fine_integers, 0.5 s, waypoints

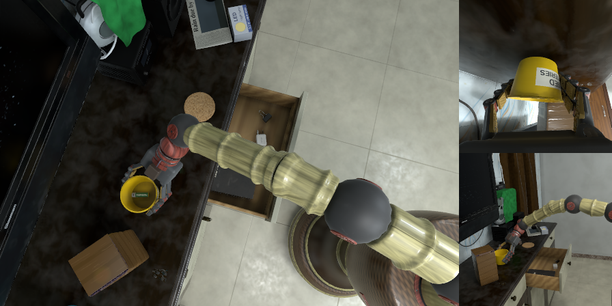R 654 -634 1001, 74 20 -64, -35 93 -12, 94. Camera 447 -475 1890, -9 -16 -98, -87 49 0
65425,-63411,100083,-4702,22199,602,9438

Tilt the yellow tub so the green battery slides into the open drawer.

55297,-60775,102944,-7959,23179,1351,9248
